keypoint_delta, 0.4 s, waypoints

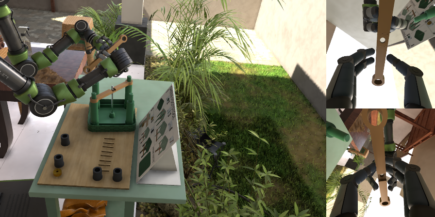R -226 639 1326, -63 13 76, -44 -87 -22, 15, tips 0 -16 144, 12 16 146, -12 16 146. L -191 607 1380, 59 -18 -78, 49 85 17, 26, tips 0 22 145, 12 -21 146, -12 -21 146. Base. Camera 950, 6 56 83, 99 -10 0

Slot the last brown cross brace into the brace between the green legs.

R500500500494487497507513503t500526487i500477490m500477490 L500500500490481496511518503t500492498i500509499m500507499 B500500500
